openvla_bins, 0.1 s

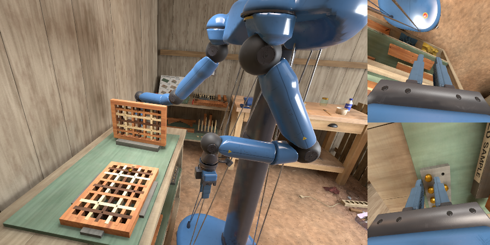R -327 17 1387, -6 92 39, -15 37 -92, 25. L 83 279 724, -6 92 39, 11 39 -91, 24. Base. Camera 1472, 6 -92 -38

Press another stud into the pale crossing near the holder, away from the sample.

128 133 130 128 128 128 67 128 128 128 128 128 128 65 128 128 128
